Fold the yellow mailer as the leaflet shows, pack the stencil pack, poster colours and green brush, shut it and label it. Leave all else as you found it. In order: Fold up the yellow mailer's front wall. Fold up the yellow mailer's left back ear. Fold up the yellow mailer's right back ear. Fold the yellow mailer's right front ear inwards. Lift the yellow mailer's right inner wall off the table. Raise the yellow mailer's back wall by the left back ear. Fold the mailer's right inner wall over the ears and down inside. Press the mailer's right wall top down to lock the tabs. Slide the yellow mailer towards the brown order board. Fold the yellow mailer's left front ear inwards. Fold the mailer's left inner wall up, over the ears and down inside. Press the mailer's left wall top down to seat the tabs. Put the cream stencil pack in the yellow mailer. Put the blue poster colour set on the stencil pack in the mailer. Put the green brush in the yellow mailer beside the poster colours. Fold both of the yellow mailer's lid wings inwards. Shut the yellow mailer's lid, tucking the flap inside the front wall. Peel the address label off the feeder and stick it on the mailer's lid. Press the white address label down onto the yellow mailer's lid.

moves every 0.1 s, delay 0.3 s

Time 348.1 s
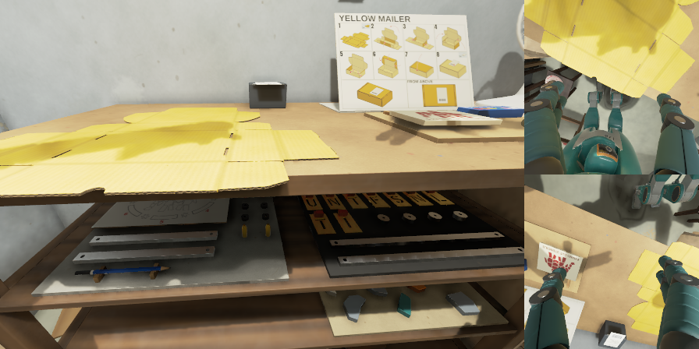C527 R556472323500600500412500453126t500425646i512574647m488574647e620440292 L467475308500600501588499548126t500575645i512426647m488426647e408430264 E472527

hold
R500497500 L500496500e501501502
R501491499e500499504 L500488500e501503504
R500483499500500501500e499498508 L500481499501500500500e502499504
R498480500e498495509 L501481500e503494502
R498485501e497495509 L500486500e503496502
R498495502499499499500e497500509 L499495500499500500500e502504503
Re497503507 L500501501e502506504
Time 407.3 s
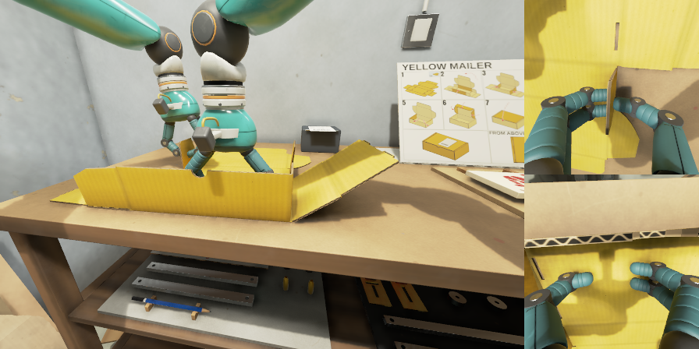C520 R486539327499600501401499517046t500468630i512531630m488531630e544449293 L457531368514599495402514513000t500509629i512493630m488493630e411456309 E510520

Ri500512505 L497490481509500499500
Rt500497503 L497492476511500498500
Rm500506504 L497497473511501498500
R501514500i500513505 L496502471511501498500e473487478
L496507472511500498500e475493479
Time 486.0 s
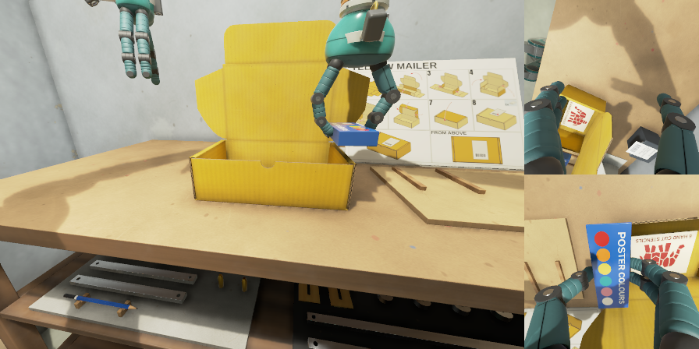C520 R528510335501600499401501516044t500469645i512530647m488530647e576434286 L443487361500600500471500596126t500575645i512426647m488426646e401443301 E510520

R485502508501500500500
hold
hold
R501500500
R500503501
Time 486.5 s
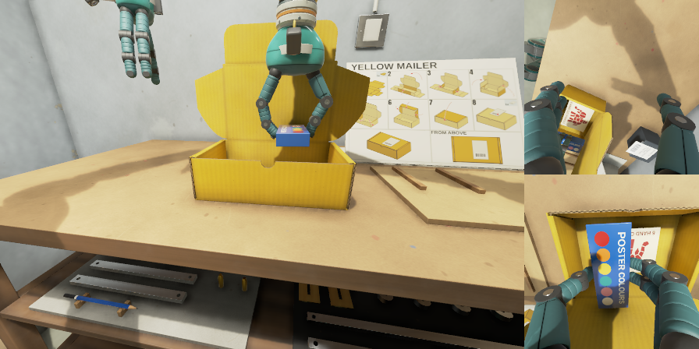C520 R513512342500600500401500514044t500469645i512530647m488530647e563438290 L443487361500600500471500596126t500575645i512426647m488426647e401443301 E510520

R500516501
R501531501
R501539501e498517505
R500539500
R500530500
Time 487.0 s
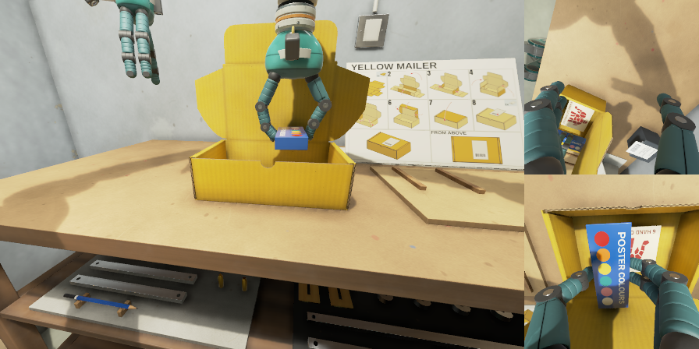C520 R513517342500600500401500514044t500469645i512530647m488530647e564442292 L443487361500600500471500596126t500575645i512426647m488426646e401443301 E510520

R500521500
R500511500
hold
hold
hold
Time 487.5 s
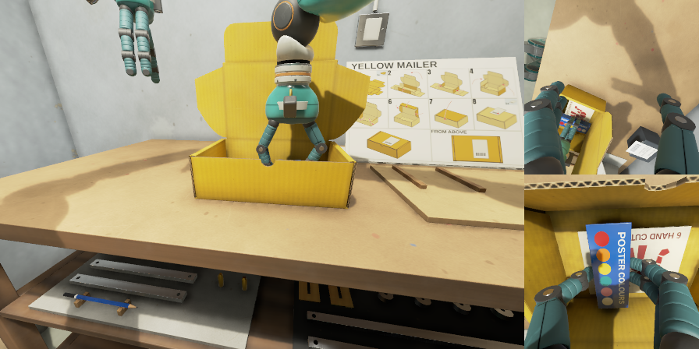C520 R513532343500600500401500514044t500469645i512530646m488530646e563449294 L443486361500600500471500596126t500575645i512426647m488426647e401443301 E510520

Rt500516496i500488498m500488497
Rt500505499i500496499m500496499
R500504500t500499500i500501500m500501500
Rt500498500i500502500m500502500
R501501500t500498500i500503500m500503500
R501497499t500497500i500505500m500504500
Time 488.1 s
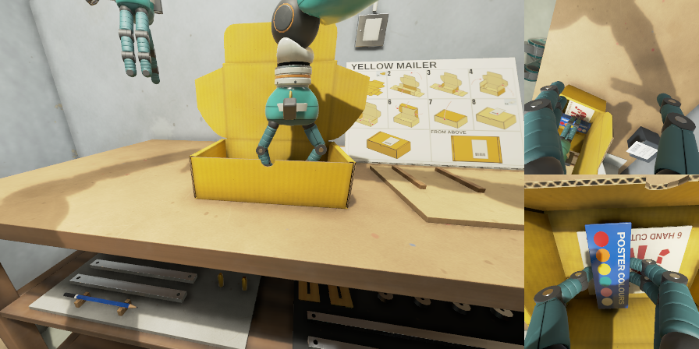C520 R513532343500600501401500514046t500467645i512530646m488530646e563449294 L443486361500600500471500596126t500575645i512426647m488426646e401443301 E510520

R500484499t500494500i500509500m500508500
R500469500t500495500i500507500m500506500e501482496
R500460500t500497500i500504500e501477494
R503460498500502500500e505478493
R520473491500509500500e522479490
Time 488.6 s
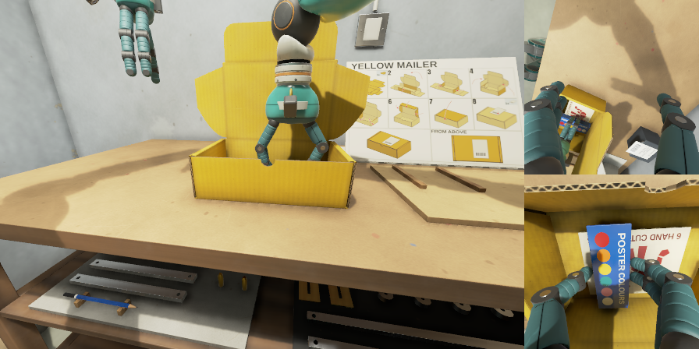C520 R513527342500600500401500514058t500462645i512537646m488536646e563445292 L443486361500600500471500596126t500575645i512426647m488426647e401443301 E510520

R540489481499517500500e539479485
R553493475499522500500
R558493472500525500500
R560494472500526500500e552483469
R561495473499525500500e548486466
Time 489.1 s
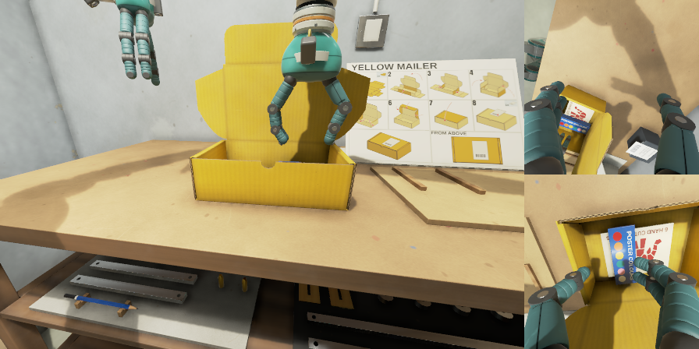C520 R525514337500600500405500532062t500460645i512539646m488538646e578433285 L443487361500600500471500596126t500575645i512426647m488426647e401443301 E510520

R562496478499525500500e546493465
R564499483500526500500e542498465
R565501487500526500500e537502466
R566501490499526500500e533505467
R567501491499526500500e529507468
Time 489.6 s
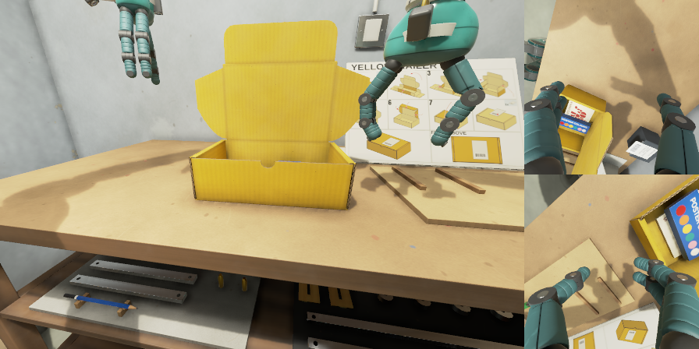C520 R558511323500600501431499573062t500460645i512539646m488539646e605428267 L443487361500600500471500596126t500575645i512426647m488426647e401443301 E510520

R566502491500526500500e525507469
R565502491500526499500e523511471
R565502491500526499500e522516473
R564503491500525500500
R562502492500524500500
